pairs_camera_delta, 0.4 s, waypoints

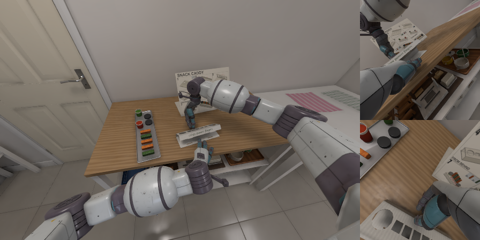R 77 35 768, 17 98 7, -26 -3 97, 16, tips 22 38 154, 30 75 154, 6 75 154. L 111 238 658, 3 60 80, -15 80 -59, 35, tips 72 -128 92, 37 -177 120, 6 -189 126. Camera 1389, 0 -73 -68

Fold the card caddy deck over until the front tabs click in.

R: position x=-1 y=+1 z=+4 rotation rx=+0.2 ry=+0.0 rz=+0.0 grip=-4 thumb thumb_x=+0 thumb_y=+3 thumb_z=-1 index index_x=+0 index_y=+0 index_z=+0 middle middle_x=+0 middle_y=+0 middle_z=+0 | L: position x=-1 y=+10 z=+5 rotation rx=-4.3 ry=-0.3 rz=+0.3 grip=-15 thumb thumb_x=+0 thumb_y=+0 thumb_z=+0 index index_x=+0 index_y=+0 index_z=+0 middle middle_x=+0 middle_y=+23 middle_z=+20
